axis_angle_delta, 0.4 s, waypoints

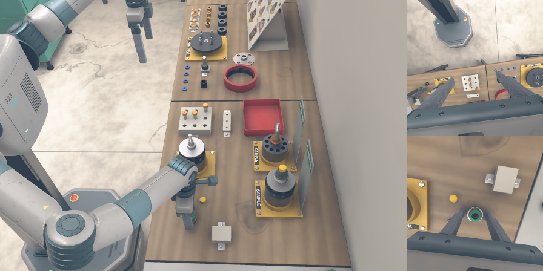R 638 -219 12, 0 0 -100, 0 -100 0, 64. L 475 263 338, 0 0 -100, 0 100 0, 128. Base. Camera 783 -798 1094, -8 65 -76, 100 5 -6

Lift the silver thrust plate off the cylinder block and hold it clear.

right position: -0.1 2.1 9.8; rotation: 0.75 -0.64 -0.17 0.1; gripper: 5.0
left position: 0.0 0.0 0.0; rotation: 0.20 -0.98 -0.07 0.1
base: 0.0 0.0 0.0
